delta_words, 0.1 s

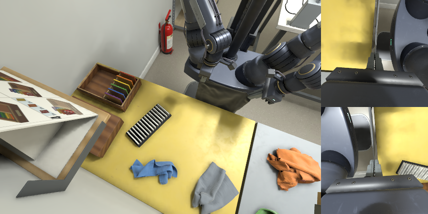R 186 619 432, 0 100 0, -43 0 -90, 2. L 392 620 333, -39 91 18, 43 0 90, 2. Base. Camera 801, -4 91 42, 100 4 0

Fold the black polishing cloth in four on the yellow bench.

R left 2 down 8 near 3 tipaway 0 close 2 L left 1 down 8 near 3 tipaway 0 close 2 B500500500
